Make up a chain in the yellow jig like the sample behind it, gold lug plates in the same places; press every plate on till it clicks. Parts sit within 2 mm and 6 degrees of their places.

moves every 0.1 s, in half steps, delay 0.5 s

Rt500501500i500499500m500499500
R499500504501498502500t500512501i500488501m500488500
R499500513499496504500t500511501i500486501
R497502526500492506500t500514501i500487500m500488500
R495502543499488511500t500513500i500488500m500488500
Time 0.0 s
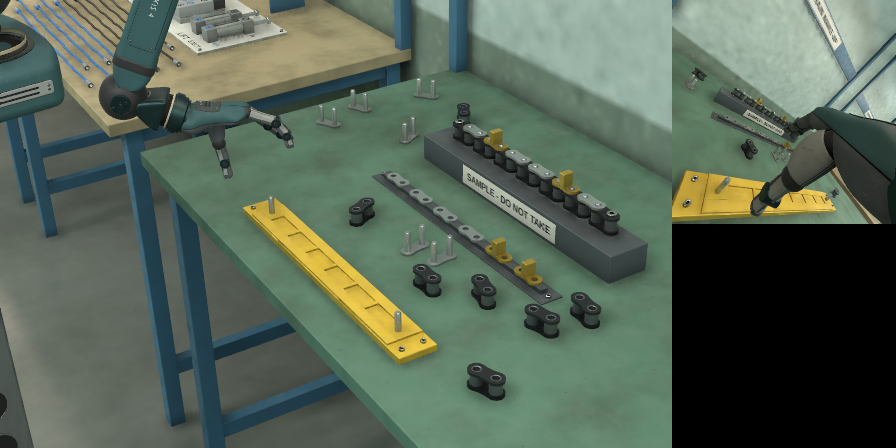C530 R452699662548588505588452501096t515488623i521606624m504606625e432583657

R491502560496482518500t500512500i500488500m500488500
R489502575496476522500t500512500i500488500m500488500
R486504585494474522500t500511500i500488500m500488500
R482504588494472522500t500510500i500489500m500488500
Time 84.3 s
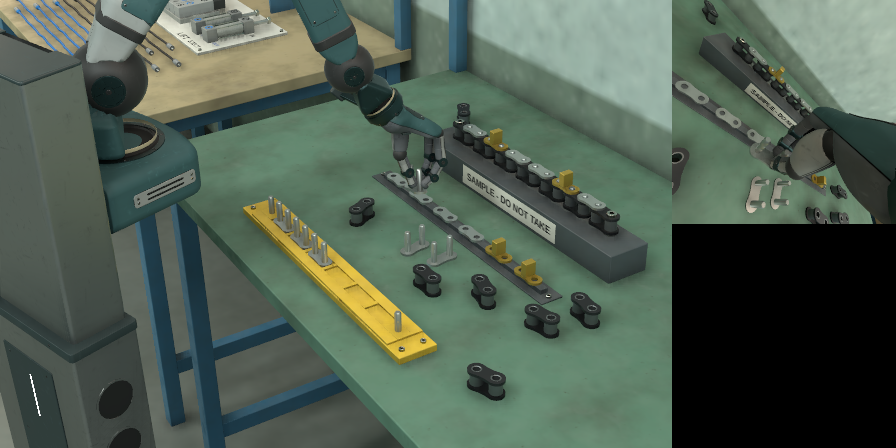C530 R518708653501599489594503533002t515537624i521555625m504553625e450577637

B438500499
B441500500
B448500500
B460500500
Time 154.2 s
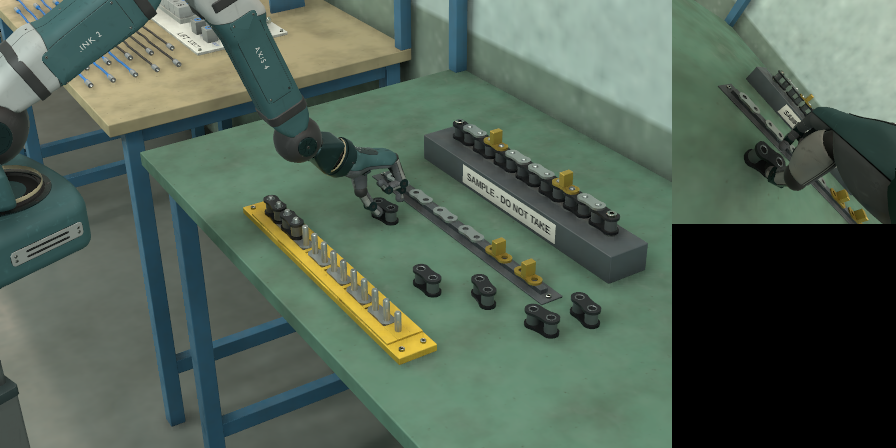C530 R506726666522597505582479553020t516523624i516571625m507544573e434603626

R498500501499500502500
hold
hold
R500502500t500507500i500495500
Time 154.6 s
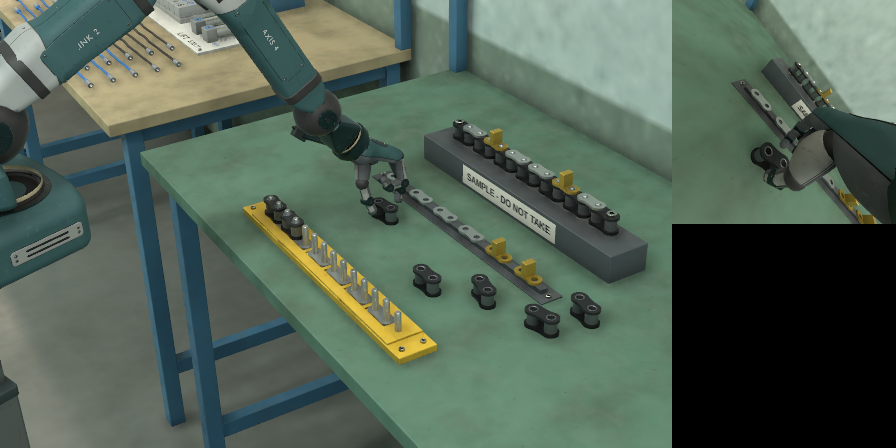C530 R504726667507600495582497557025t515519625i515574625m507544574e433603626

R500506500499498498500
Rt500507500i500495500
Rt500506500i500495500
Rt500505500i500495500
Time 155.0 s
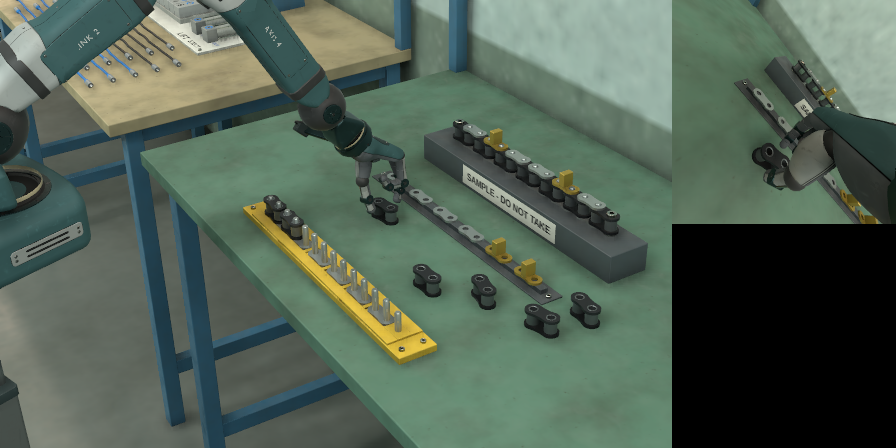C530 R504726668505600493582500557025t515519625i515574625m507544574e433603626

Rt500501499i500495500
Rt500503499i500498499
Rt500507498i500494498m500500498
Rt501510498i501493498m500500497
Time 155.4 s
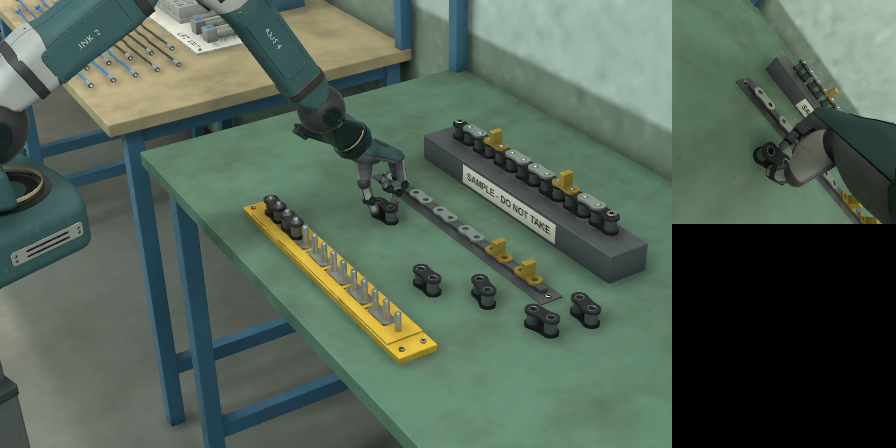C530 R504727668505600493582500558015t515526625i516569625m507544574e433603626

Rm500500497
R500496500m500500497
R500490500t500508498m500500497
R500478500m500500497
R500468500
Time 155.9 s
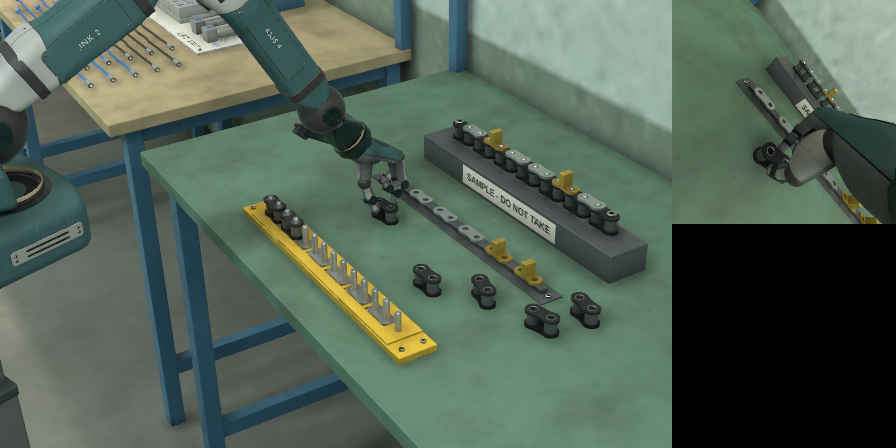C530 R504727668505600493582500558012t515528625i515566625m507544574e433603626

R500476500i501492498m500500497
R500488500
Rm500500497
hold
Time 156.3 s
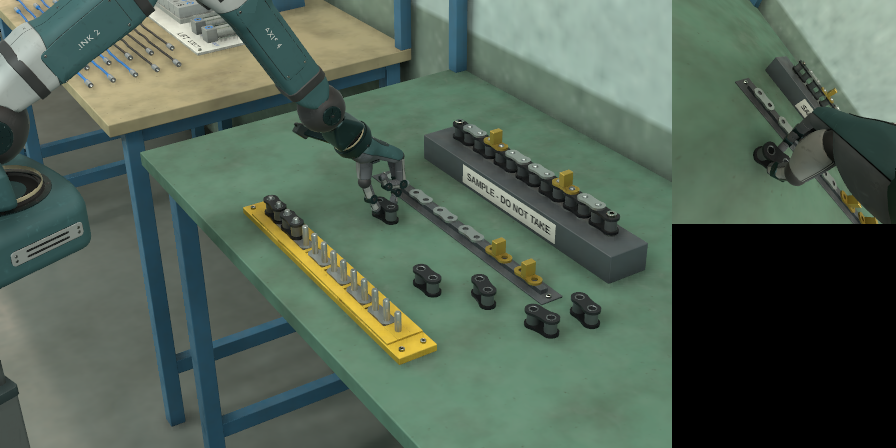C530 R504726668505600493582499558011t515529624i516566625m507544570e433603626

Rm500500497
R492496494
R484492486501502502500
R472484472501504502500
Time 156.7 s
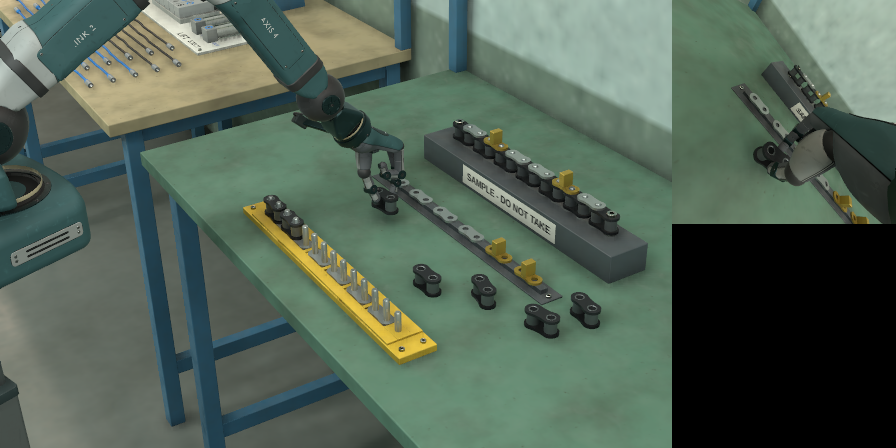C530 R504722668506600493582499558011t515529624i516566625m507544567e432600625

R457478458501506502500
R441472443502508501500
R430466434503510503500
R425462429503512503500
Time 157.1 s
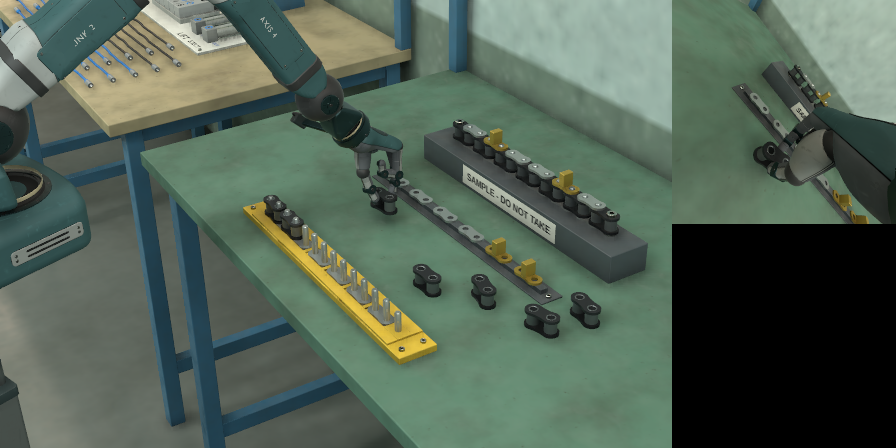C530 R503721667505600493582500557011t515529624i515566625m507544563e431599625

R424464427503512503500
R430468432503512503500
R438474438503512503500
R452488453501508502500
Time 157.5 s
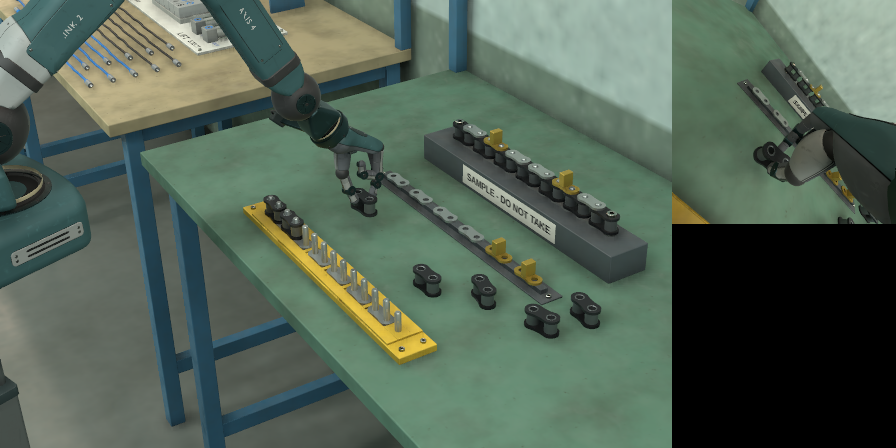C530 R493716658504600494585500553011t515530624i515566625m507544563e427592621

R468500465501506502500
R485508481
R496510493
R499508498
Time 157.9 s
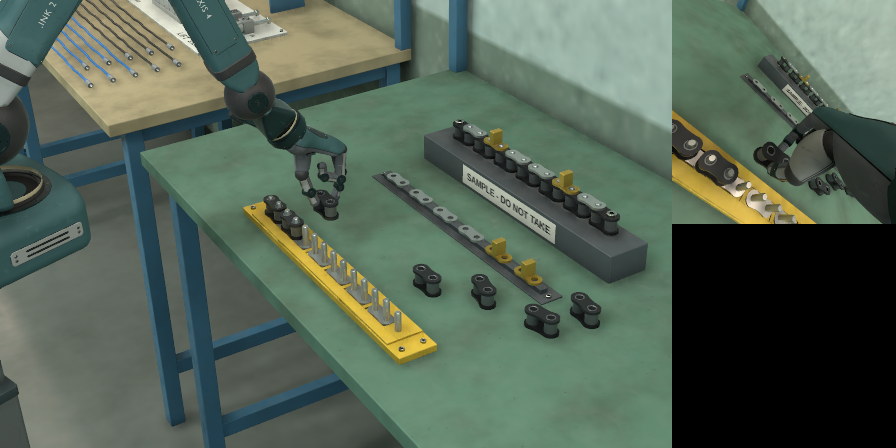C530 R477709643502600497589499545011t515530624i515566625m507544563e414578611

R500504500
R500502500
R500502500
hold
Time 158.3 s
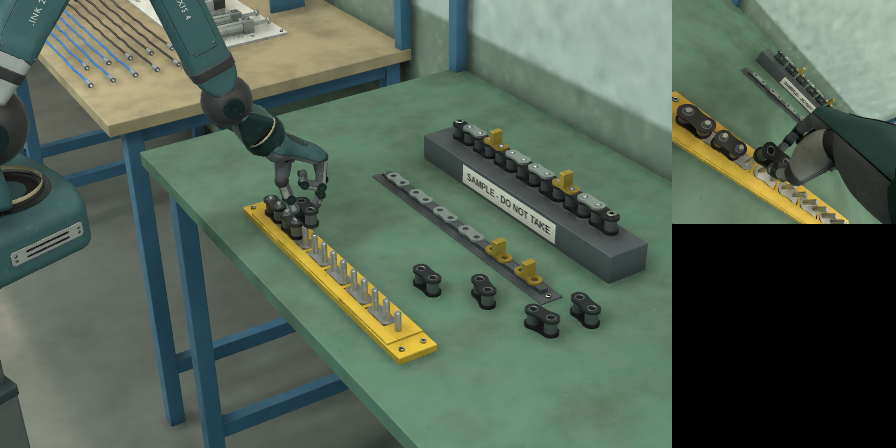C530 R472710638501600497591500542011t515530624i515566625m507544563e413577610

hold
hold
R502508501499498498500
R505518503498494494500
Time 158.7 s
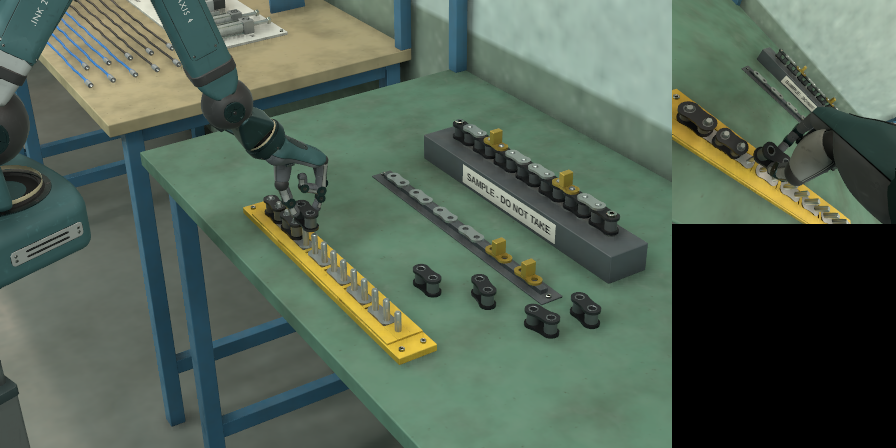C530 R472711638501600497591500542011t515530624i515566625m507544563e414577610

R505518503
R504512501
R502508499
R500506500
R500504500
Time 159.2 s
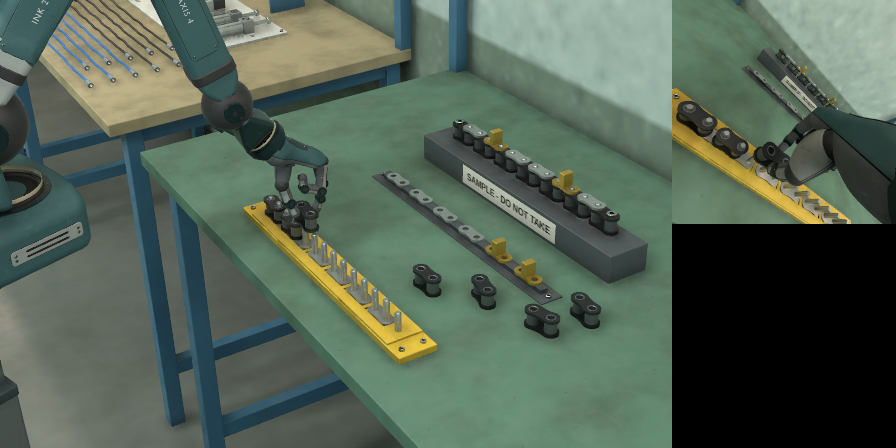C530 R472711638502600497590500543011t515530624i515566625m507544563e414578610

hold
hold
hold
R500506500
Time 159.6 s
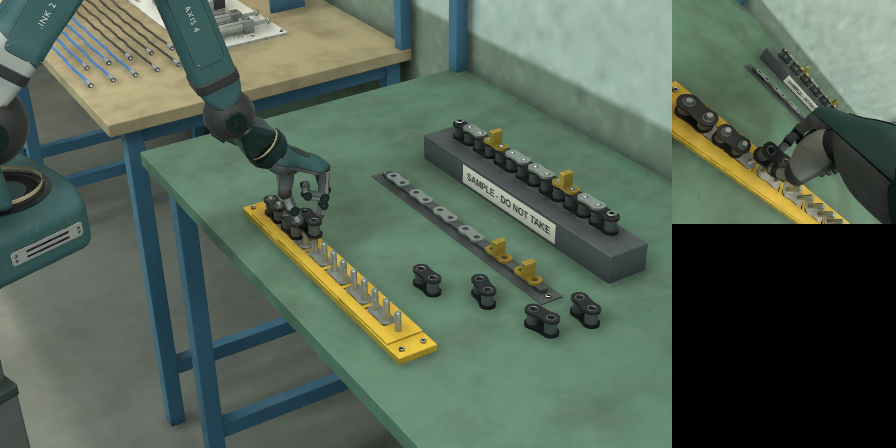C530 R473714638504600496589498545011t515529624i515566625m507544563e417580612

R500514500
R500526500
R500534500
R500530500
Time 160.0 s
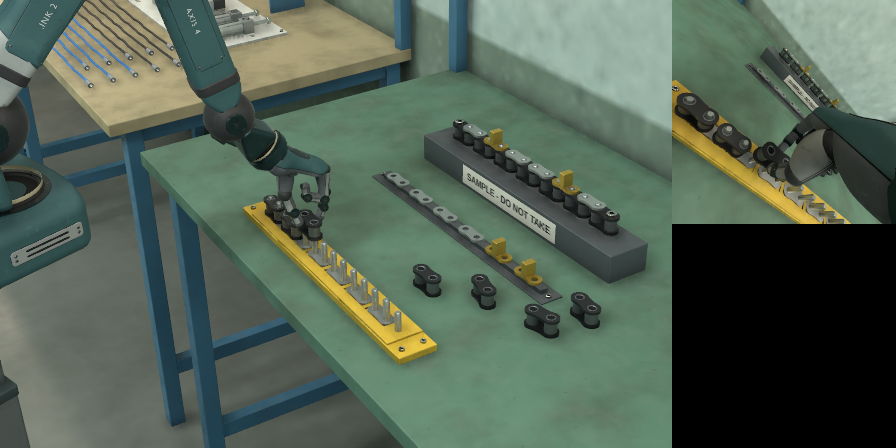C530 R473715638504600496589498545011t515529624i516566625m507544563e418581612

R500522500t501505499i501494499m500501500
R500508500500500500500t500502500i500498500
R500500500t500499500i500501500m500499500
R500498500t500497500i500503500m500499500
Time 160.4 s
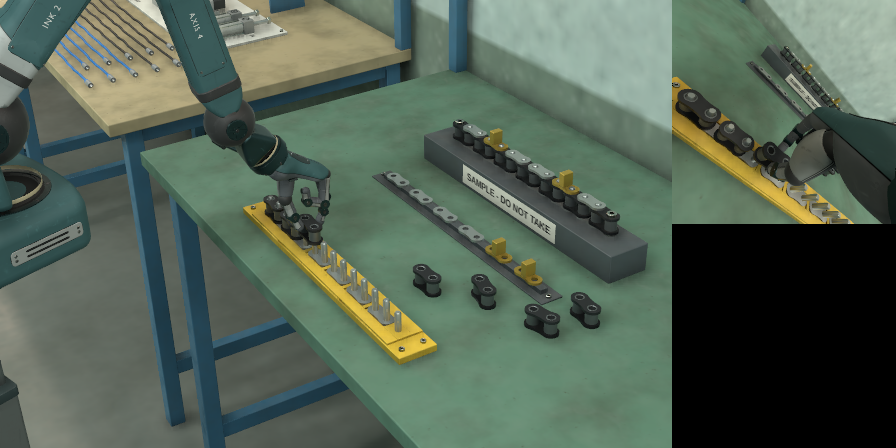C530 R473719638504600496589498545011t515529624i516566625m507544563e421584613

R500498500t500495500i500505500
Rt500493500i500506500m500500505
Rt500495500i500503500m500499507
Rt500498500m499500508
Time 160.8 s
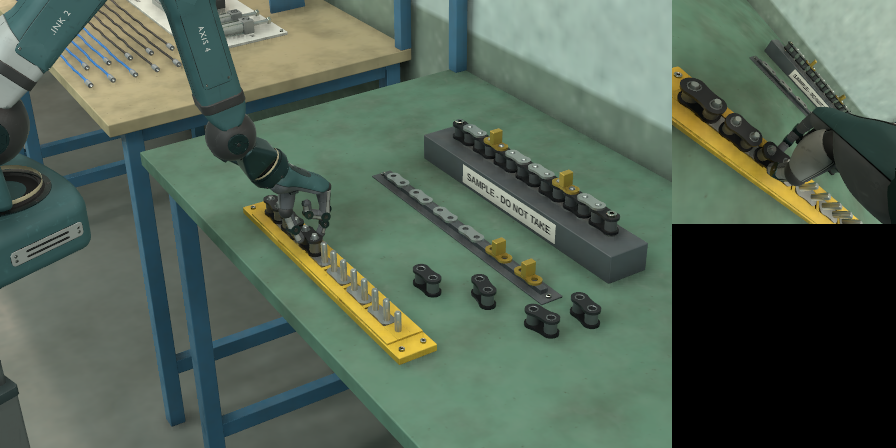C530 R473722638504600496589498545012t515528625i515566626m507545563e423586614

Rm499500506
R500498500
R500488500m500500502
R504476499
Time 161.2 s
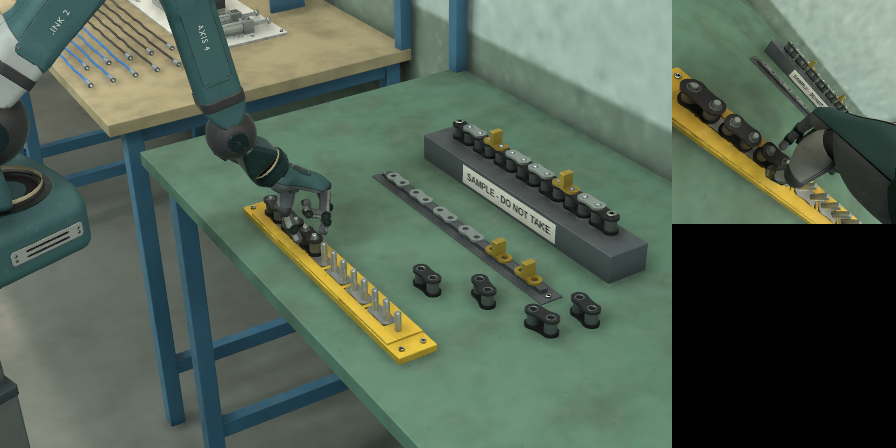C530 R473722638504600496589498545020t515523625i515572626m507543566e423586614

R516464491500502500500
R532458481498504501500
R561466467496508499500
R585484454496510499500
